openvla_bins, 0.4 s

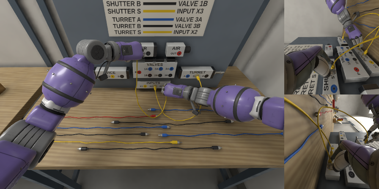R 130 -25 703, -14 -19 97, -98 -12 -16, 1, tips 16 35 125, 16 59 126, 7 44 64, -10 42 57. L -23 -166 562, 12 -19 97, -98 14 15, 2, tips 15 -36 124, 16 -60 125, 7 -45 64, -10 -43 57. Base. Head 0 45. Camera 527, 0 -71 -70

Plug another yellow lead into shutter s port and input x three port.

128 127 129 128 128 128 0 128 128 128 128 128 128 128 128 128 128 128 128 128 127 129 128 128 128 1 128 128 128 128 128 128 128 128 128 128 128 128 128 128 128 128 128
